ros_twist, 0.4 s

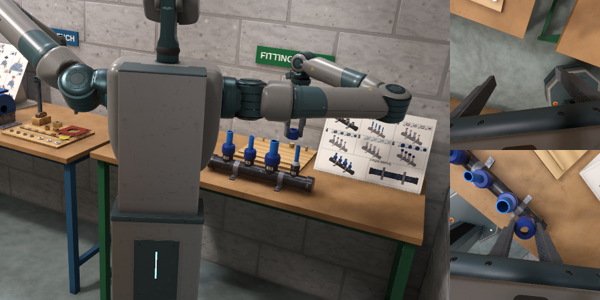R 334 -449 212, 1 0 -100, 13 -99 0, 41. L 568 447 179, 0 0 -100, 0 -100 0, 128. Base. Camera -1213 -61 717, 93 -9 -35, -6 -99 8

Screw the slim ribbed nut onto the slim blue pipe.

right_twist: {linear: {x: -0.023, y: -0.024, z: -0.026}, angular: {x: -0.01, y: 0.00, z: 0.45}}
right_gripper: {position: 0.031}
left_twist: {linear: {x: 0.000, y: -0.001, z: 0.000}, angular: {x: 0.00, y: 0.00, z: 0.00}}
left_gripper: {position: 0.128}
cmd_vel: {linear: {x: 0.000, y: 0.000}, angular: {z: 0.000}}
